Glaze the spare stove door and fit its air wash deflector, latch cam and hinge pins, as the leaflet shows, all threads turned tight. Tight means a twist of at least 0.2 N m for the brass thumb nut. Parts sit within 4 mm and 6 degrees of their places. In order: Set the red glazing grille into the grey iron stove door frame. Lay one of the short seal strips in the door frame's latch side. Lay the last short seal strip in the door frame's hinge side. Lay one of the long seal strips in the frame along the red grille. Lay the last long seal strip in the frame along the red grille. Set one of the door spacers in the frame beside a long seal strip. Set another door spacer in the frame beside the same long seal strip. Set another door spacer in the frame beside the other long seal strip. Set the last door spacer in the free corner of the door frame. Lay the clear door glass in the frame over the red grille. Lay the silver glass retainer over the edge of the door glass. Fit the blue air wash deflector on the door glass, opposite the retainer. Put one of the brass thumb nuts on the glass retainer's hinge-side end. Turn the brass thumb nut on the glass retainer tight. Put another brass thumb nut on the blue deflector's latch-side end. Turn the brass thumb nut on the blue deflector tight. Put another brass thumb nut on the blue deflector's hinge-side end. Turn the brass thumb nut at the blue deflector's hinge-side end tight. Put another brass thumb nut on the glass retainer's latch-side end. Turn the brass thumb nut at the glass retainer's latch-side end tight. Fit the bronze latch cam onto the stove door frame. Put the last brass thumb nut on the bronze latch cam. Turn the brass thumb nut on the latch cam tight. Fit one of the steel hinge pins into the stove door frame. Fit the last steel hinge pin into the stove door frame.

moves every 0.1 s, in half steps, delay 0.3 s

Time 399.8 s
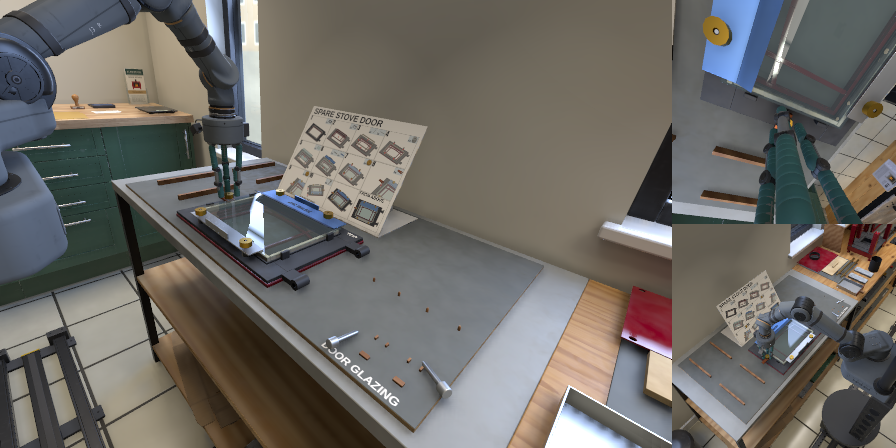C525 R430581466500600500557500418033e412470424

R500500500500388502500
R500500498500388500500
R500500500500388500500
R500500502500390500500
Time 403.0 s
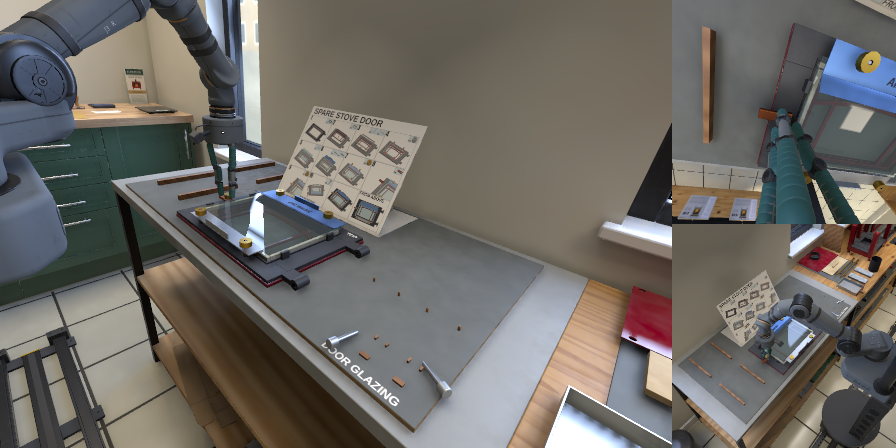C525 R430581466500600500600500504023e415469425

R500500500500612500500
R500500500500612500500
R500500500500612500500
R500500498500612500500
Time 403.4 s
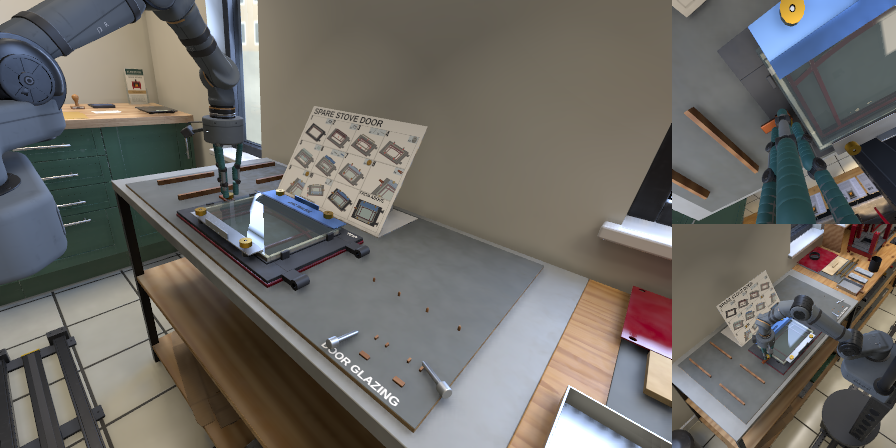C525 R430581466500600500570500429023e413470424

R500500498500610500500
R500500498500610500500e487512495
R500500498500612500500
R500500498500612500500
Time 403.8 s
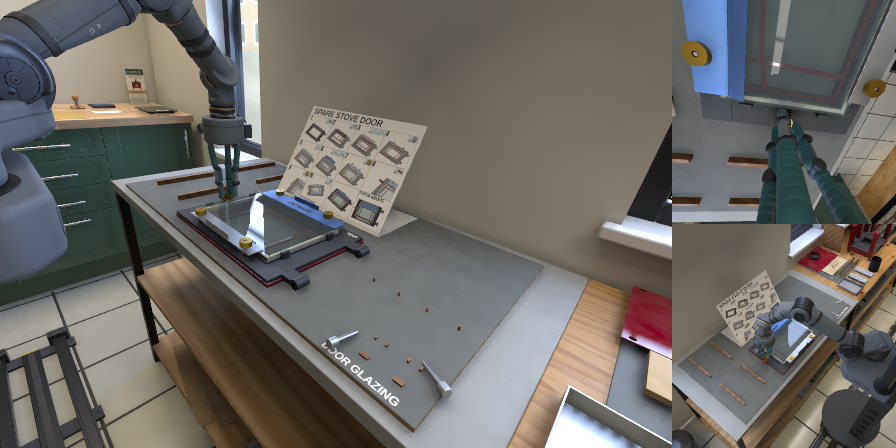C525 R430581466500600500495500400023e412471424

R500500498500612500500
R500500498500612500500
R500500498500610500500
R500500498500610500500
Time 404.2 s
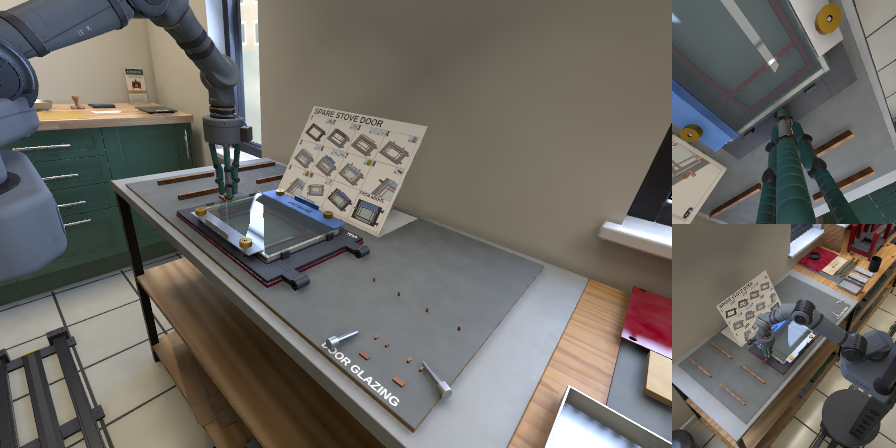C525 R430581467500600500423500437023e410474423

R500500498500596500510
R500500498500520500509
R500500498500436500500
R500500500500396500500
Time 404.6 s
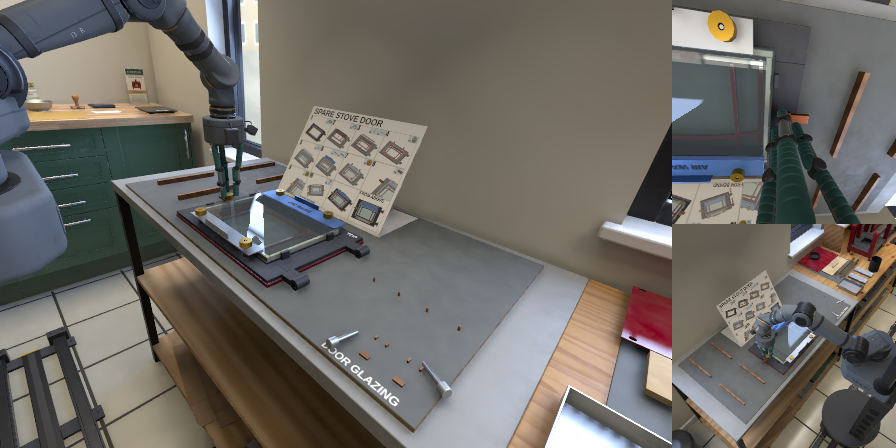C525 R430581467500600500400500510024e409475422

R500500500500388500500e504498504
R500500502500388500500
R498500500500388500500
R500500500500390500500
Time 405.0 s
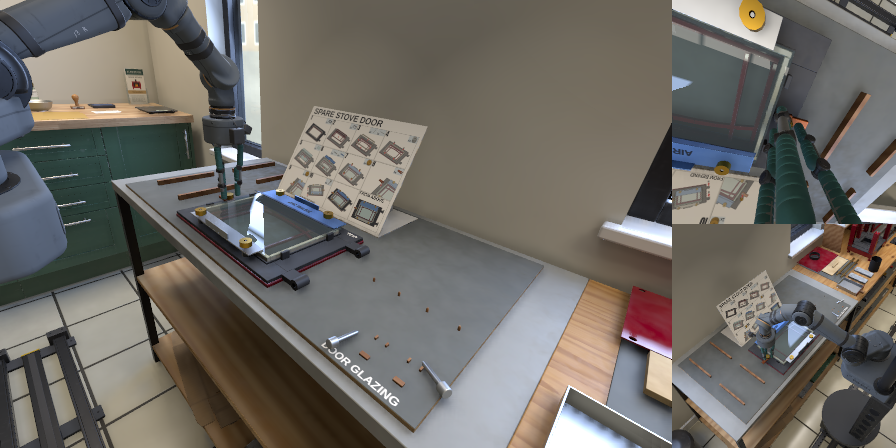C525 R430581466500600500413500450033e410474422

R502500500500388500500
R500500500500390500500
R500500500500390500500
R500500502500388500500
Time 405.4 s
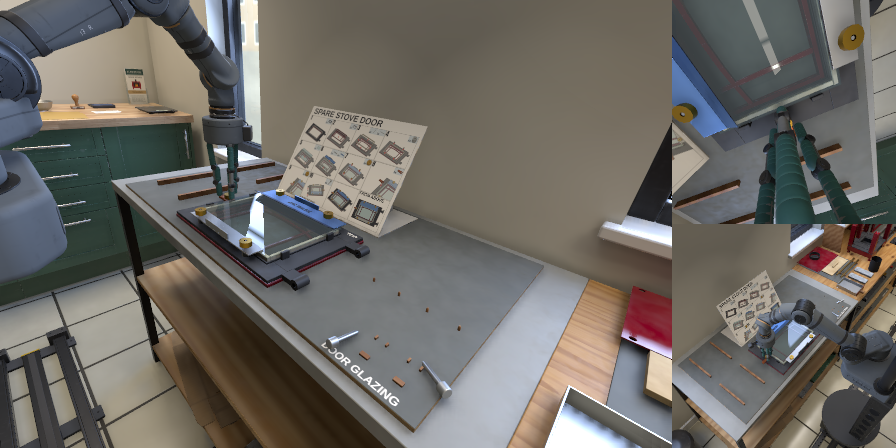C525 R430581466500600500479500402033e411472423

R500500500500388500500
R500500500500388502500
R500500500500390502500
R500500500500388500500
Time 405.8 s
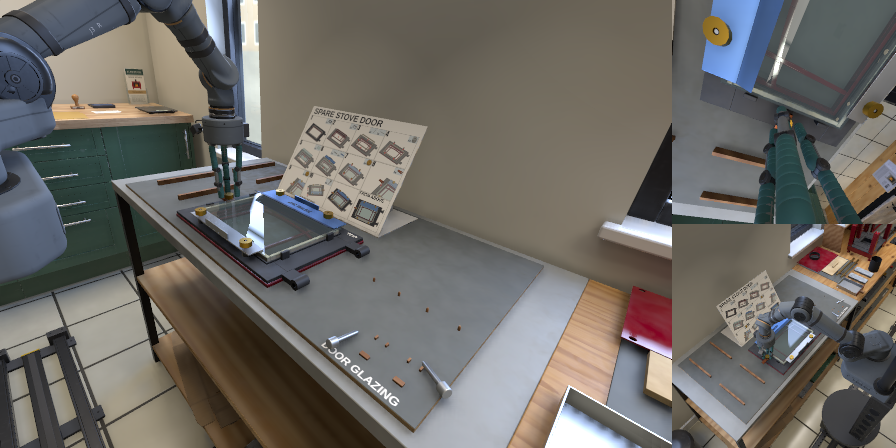C525 R430581466501600500558500418033e413470424

R500500500500390500500
R500500500498390500500
R500500500498390500500
R500500500500388500500e504498500
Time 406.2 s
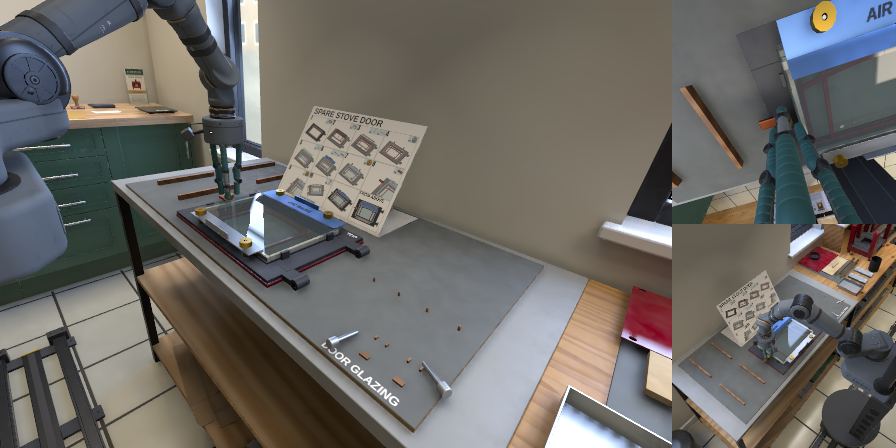C525 R430581466500600500599500487033e415469425

R500500500500388500500
R498500500500390500500
R500500500500388500500
R502500500500388500500
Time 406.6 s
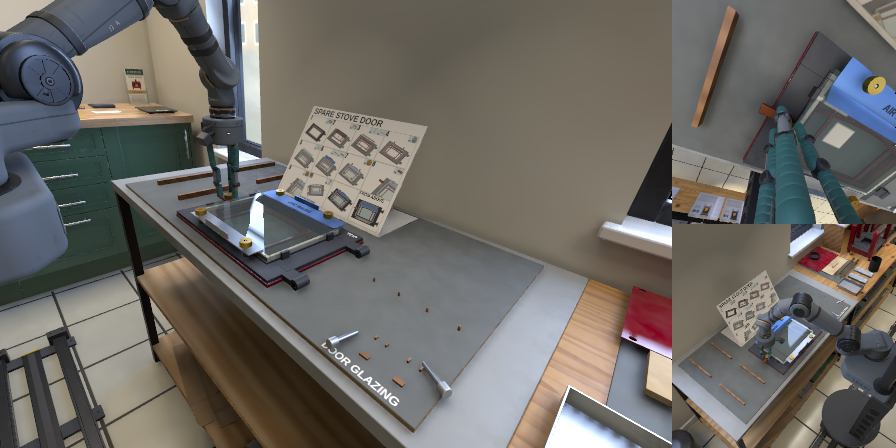C525 R430581466500600500577500564033e416468425

R500500500498388500500
R500500500498390500500
R500500500500388502500
R500500500500388502500
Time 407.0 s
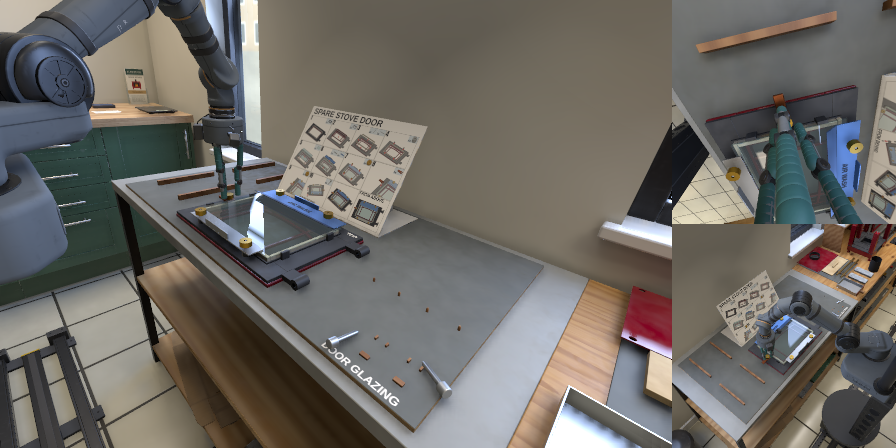C525 R430581466501600500504500600033e418467425

R500500500500398500500
R500500500500436500500
R500500500500476500500
hold
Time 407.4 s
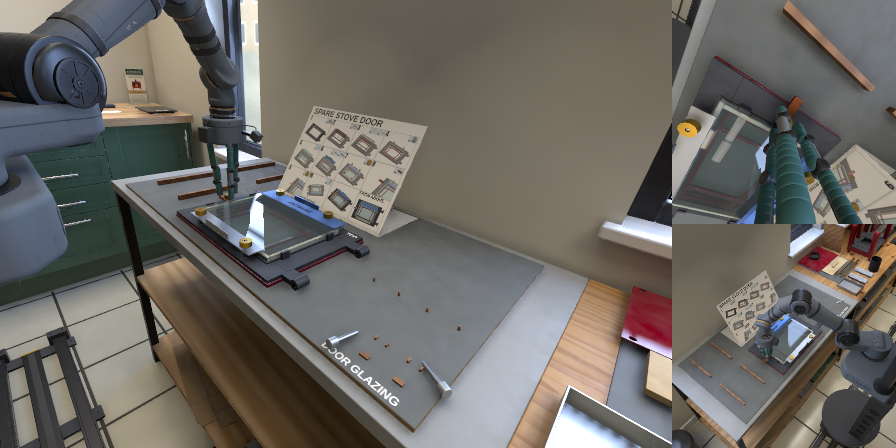C525 R430581466500600500430500572033e421467424

hold
R500500500500548500480
R500500500500594500500e488500503
R500500500500610500500
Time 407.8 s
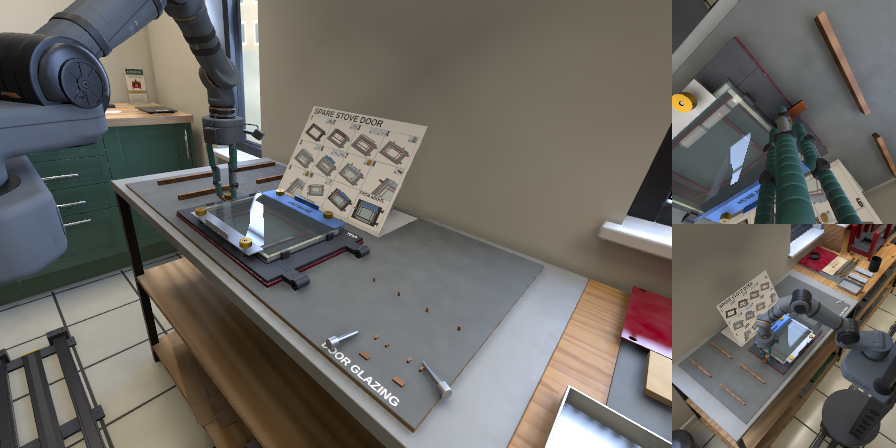C525 R430581466500600500423500564033e421467424

R498500500500610500500
R498500502500612500500
R498500502500612500500
R498500502500610500500
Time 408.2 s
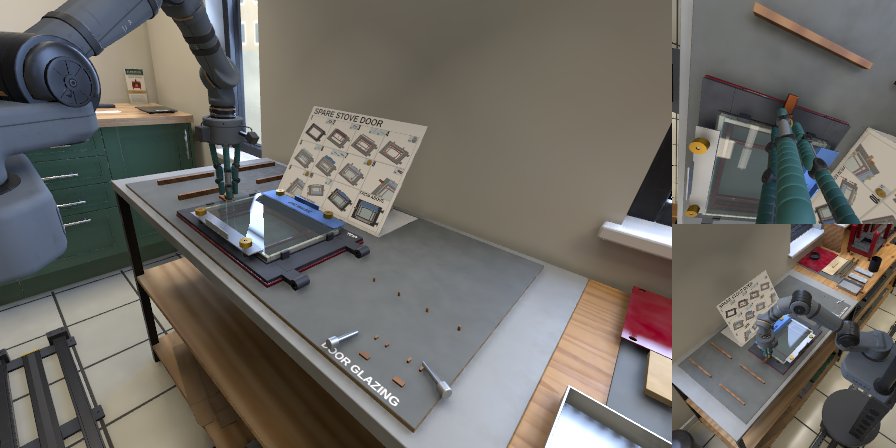C525 R430581466500600500487500599024e419468425

R500500502502610500500
R500500500502612500500
R500500500500612500500e486508499
R500500500500610500500
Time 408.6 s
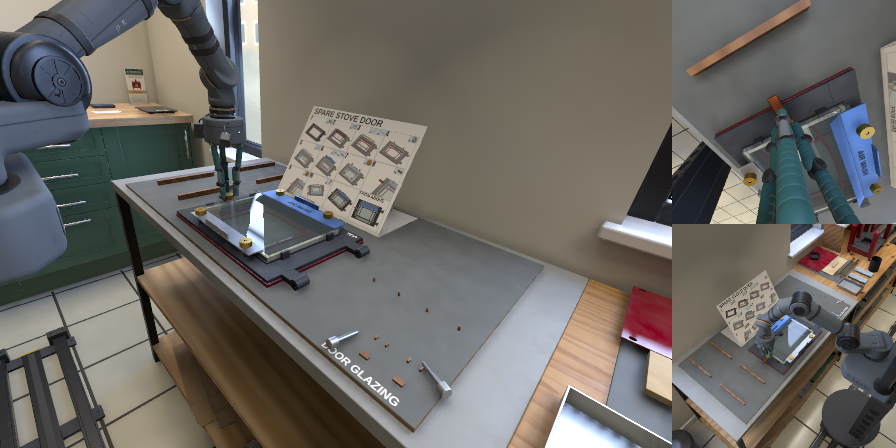C525 R430581466500600500564500577023e417468425

R500500500500612500500
R500500500500612500500
R500500500500612500500
R500500500500612500500
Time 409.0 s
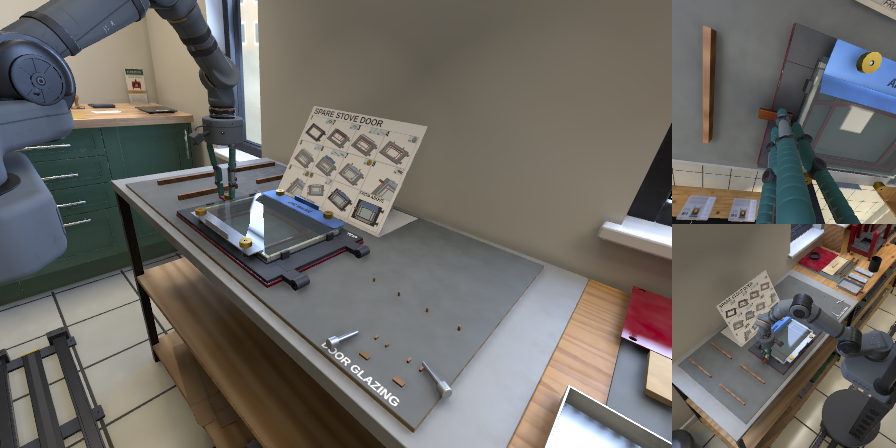C525 R430581466500600500600500505023e415469425

R500500500500610500500
R500500500500610500500
R500500498500612500500
R500500498500612500500
